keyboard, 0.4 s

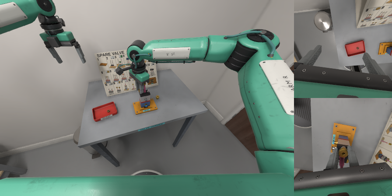R -40 366 417, 0 100 0, -61 0 79, 24. L -384 228 483, 0 100 0, 100 0 1, 110. Camera 529, 0 72 69, 100 0 0

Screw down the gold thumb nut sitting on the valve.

R> a1 w4 e51 x7
